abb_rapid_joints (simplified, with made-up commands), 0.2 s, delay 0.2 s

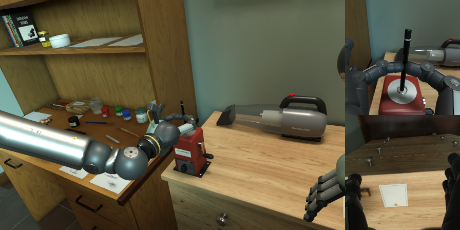R joints 126 26 -129 77 -76 35 45, 618 -255 112, 0 0 -100, 0 100 0, 126, tips 0 -75 145, 23 74 147, 0 74 147, -23 74 147. L joints 113 38 -136 109 19 -63 -161, 753 165 190, 100 -4 -1, -4 -100 2, 0, tips 0 12 129, 23 -78 145, 0 -6 131, -23 -78 145. Torso joints 560. Camera 232 -174 518, 72 52 -46, 51 -84 -16
T_ROB_R: MoveAbsJ [125.7,26.2,-129.4,77.5,-76.1,35.4,44.5], v10, fine, tool0;
T_ROB_R: g_MoveTo 126.1;
T_ROB_R: Set_thumb [0.0,-75.3,145.1];
T_ROB_R: Set_index [23.0,73.6,146.7];
T_ROB_R: Set_middle [0.0,73.6,146.7];
T_ROB_R: Set_ring [-23.0,73.6,146.7];
T_ROB_L: MoveAbsJ [113.5,37.7,-136.3,109.2,19.4,-63.0,-161.2], v10, fine, tool0;
T_ROB_L: g_MoveTo 0.0;
T_ROB_L: Set_thumb [0.0,12.0,128.8];
T_ROB_L: Set_index [23.0,-77.6,145.3];
T_ROB_L: Set_middle [0.0,-5.6,130.6];
T_ROB_L: Set_ring [-23.0,-77.9,145.0];
Set_torso [560.1];

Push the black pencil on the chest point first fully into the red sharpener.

T_ROB_R: MoveAbsJ [125.8,26.3,-129.3,77.7,-76.1,35.3,44.7], v10, fine, tool0;
T_ROB_L: MoveAbsJ [114.3,37.9,-137.4,110.9,20.7,-64.0,-161.9], v40, fine, tool0;
T_ROB_L: g_MoveTo 4.2;
T_ROB_L: Set_thumb [0.0,14.9,128.9];
T_ROB_L: Set_index [23.0,-77.2,145.4];
T_ROB_L: Set_middle [0.0,-8.7,130.8];
T_ROB_L: Set_ring [-23.0,-78.3,144.6];
